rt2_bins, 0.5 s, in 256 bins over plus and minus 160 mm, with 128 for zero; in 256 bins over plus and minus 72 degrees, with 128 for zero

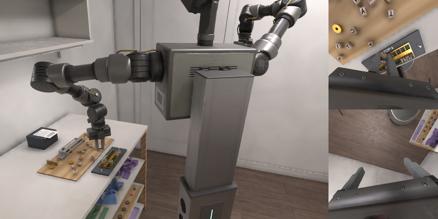R 419 -447 491, 0 0 -100, 0 100 0, 110. L 288 424 77, 0 0 -100, 24 -97 0, 17. Base. Camera -763 423 742, 87 -29 -39, -29 -95 4

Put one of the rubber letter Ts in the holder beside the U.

0 128 128 128 128 128 128 0 112 107 119 128 128 60 224 128 128 128
